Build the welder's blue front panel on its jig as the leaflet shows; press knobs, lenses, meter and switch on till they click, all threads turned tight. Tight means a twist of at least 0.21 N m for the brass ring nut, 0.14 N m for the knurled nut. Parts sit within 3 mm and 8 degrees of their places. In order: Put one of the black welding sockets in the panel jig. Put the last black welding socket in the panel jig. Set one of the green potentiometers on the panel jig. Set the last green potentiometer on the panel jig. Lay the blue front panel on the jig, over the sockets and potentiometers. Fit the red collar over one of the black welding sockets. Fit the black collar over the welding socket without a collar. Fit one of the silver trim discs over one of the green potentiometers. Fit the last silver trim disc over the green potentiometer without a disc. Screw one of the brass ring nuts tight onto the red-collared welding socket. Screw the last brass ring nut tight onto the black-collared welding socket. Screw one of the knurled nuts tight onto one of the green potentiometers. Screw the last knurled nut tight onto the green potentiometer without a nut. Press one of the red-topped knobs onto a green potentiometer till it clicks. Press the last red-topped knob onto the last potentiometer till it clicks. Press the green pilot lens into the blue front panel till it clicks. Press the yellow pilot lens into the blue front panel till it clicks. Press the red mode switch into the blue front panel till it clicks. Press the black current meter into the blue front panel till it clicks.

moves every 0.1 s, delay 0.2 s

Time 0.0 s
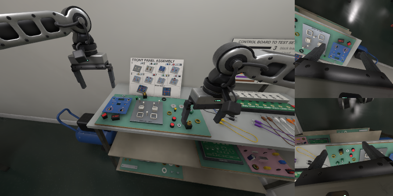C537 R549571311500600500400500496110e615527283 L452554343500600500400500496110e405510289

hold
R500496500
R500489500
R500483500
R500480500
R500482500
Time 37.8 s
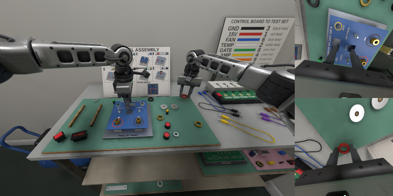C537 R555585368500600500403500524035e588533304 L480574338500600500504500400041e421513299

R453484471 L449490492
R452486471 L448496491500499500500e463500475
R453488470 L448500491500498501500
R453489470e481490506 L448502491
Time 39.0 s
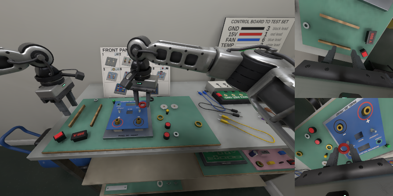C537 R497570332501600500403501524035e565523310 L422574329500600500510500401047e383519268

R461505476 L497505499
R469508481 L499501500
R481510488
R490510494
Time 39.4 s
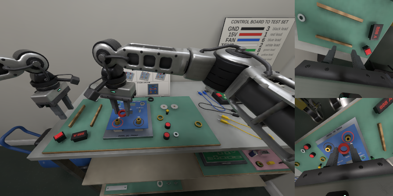C537 R478571321501600500403501524035e549523309 L417578328500600500511500401047e381521265

R497507498
hold
L500500500
hold
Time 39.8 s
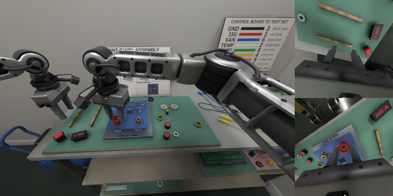C537 R473575317500600500403500524035e544525309 L417578328500600500511500401047e381521265

hold
R500501500
R500502500
R500503500
R500504500
R500505500
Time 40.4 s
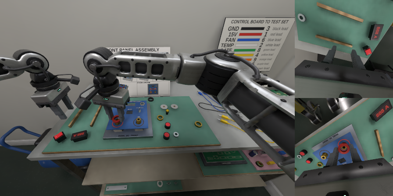C537 R473575317500600500403500524035e544525309 L417578328500600500511500401047e381521265

R500505500
R500504500
R500504500
R500505500
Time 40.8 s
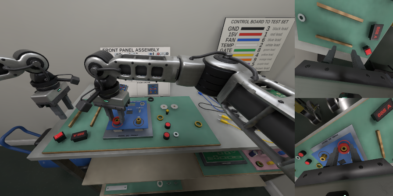C537 R473577317500600500403500524035e544526309 L417578328500600500511500401047e381521265

R500505500
R500505500
R500505500
hold
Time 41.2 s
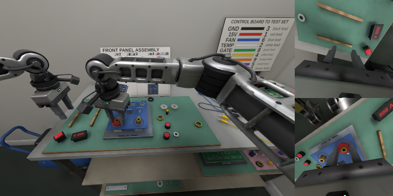C537 R473579317500600500403500524035e544527309 L417578328500600500511500401047e381521265

hold
R500501500500500500510
hold
hold
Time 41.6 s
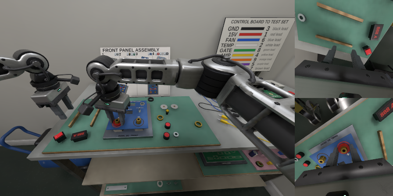C537 R473580317500600500403500524035e544528309 L417578328500600500511500401047e381521265

hold
R500498500
R500491500
R500484500
R503482504500499500500
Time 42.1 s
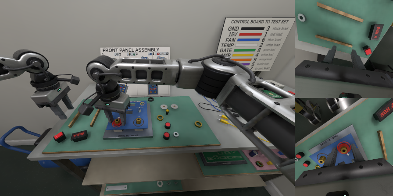C537 R473580317500600500403500524045e544527309 L417578328500600500511500401047e381521265

R507484511
R515487522500499500500
R522491532500498500503
R527494539500497500500
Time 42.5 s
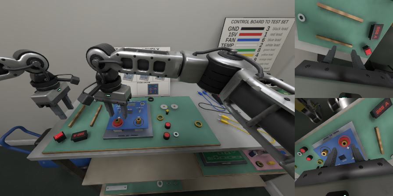C537 R475573320500600500403500523045e545524309 L417578328500600500511500401047e381521265

R528497541500497500500
R528500542500497500500
R529502542501497500503
R529503542501497500500
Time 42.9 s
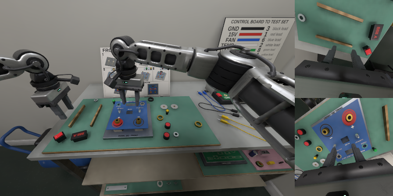C537 R486570337500600499402500519048e552524310 L417578328500600500511500401047e381521265

R529505541500497500500
R527507540
R525509537501498500500
R521510531501498500500
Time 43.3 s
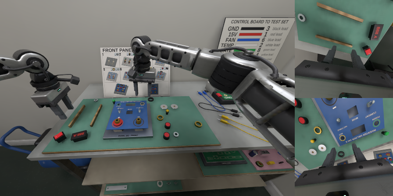C537 R499572355500600499401500515051e555525310 L417578328500600500511500401047e381521265

R516511524501498499503
R510510515
R504508507
R501505503
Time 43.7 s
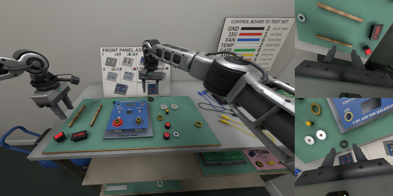C537 R507576367500600500401500512054e552527310 L417578328500600500511500401047e381521265

R500502501
hold
hold
R500506501
R500514503
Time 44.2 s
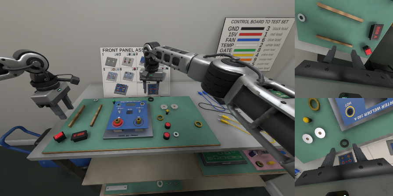C537 R508578368500600500401500512054e551528310 L417578328500600500511500401047e381521265

R500520504
R500521504
R500520503
R500517501
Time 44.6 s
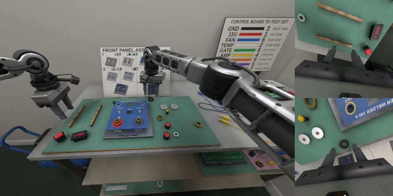C537 R508582369500600500401500512054e550531310 L417578328500600500511500401047e381521265

R500513500
R500509500
R500504500
hold
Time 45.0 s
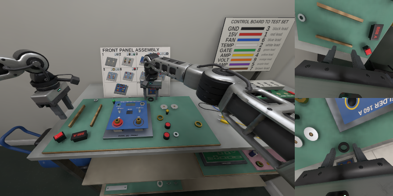C537 R508590369500600500401500512054e549535310 L417578328500600500511500401047e381521265

R500500500500500501472
hold
hold
hold
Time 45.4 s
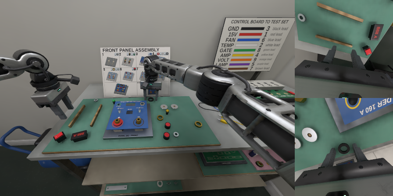C537 R508592369500600500401500512054e549535310 L417578328500600500511500401047e381521265

hold
hold
R500490500
R499481498
R497473490
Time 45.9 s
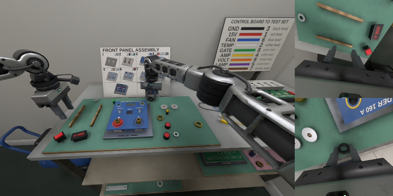C537 R508592369500600500401500512034e549535310 L417578328500600500511500401047e381521265

R495471481
R493472470
R490476459
R488481454
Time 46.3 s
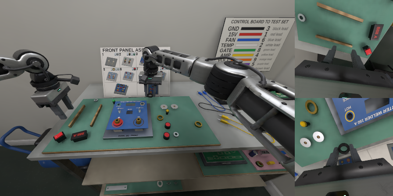C537 R506580364500600501401500512034e554530310 L417578328500600500511500401047e381521265

R487484452
R487488451
R487491451
R487495452
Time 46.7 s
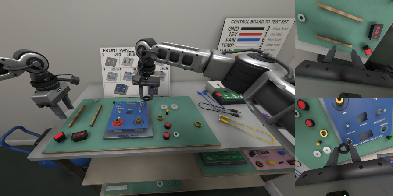C537 R501572344500600501401500512034e563525310 L417578328500600500511500401047e381521265

R487499455
R489505462
R492509471
R495511482
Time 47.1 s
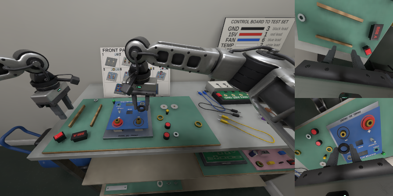C537 R496570325500600501401500512034e566524309 L417578328500600500511500401047e381521265

R497509492
R499506497
hold
hold
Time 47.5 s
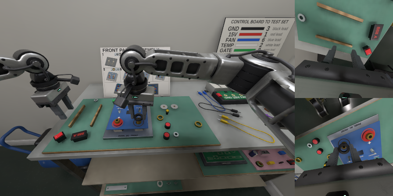C537 R494574318500600500401500512034e565526310 L417578328500600500511500401047e381521265

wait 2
R499501500
R499503500
R500504500
R500505500
R500505500
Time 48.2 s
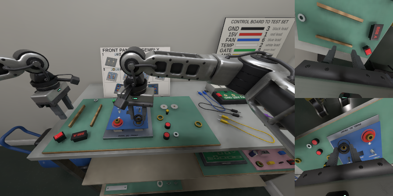C537 R493575318500600500401500512034e565526310 L417578328500600500511500401047e381521265

R500505500
R500505500
R500505500
R500504500
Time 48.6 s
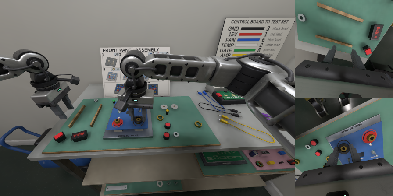C537 R493577318500600500401500512034e565527310 L417578328500600500511500401047e381521265

R500504500
R500505500
R500504500
hold
